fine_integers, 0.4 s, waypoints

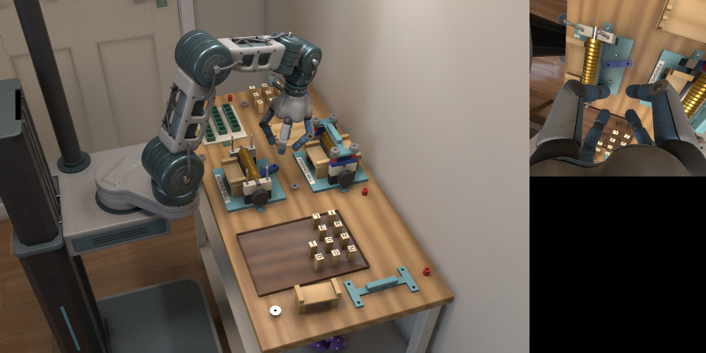R 491 -1 158, -16 -1 -99, 86 -49 -14, 44, tips 0 -31 157, 32 0 157, 0 32 157, -32 0 157. Base. Camera 73 -1135 1141, 23 70 -68, 95 -31 0
49122,-124,15763,-26403,-15488,2272,4388,0,-3056,15658,3186,0,15710,0,3232,15694,-3230,0,15712,0,0,0

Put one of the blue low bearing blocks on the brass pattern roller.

49872,5322,9066,-25915,-15910,2377,2608,0,-2425,15507,1976,0,15343,0,2116,15327,-2016,0,15344,-2,1,-3
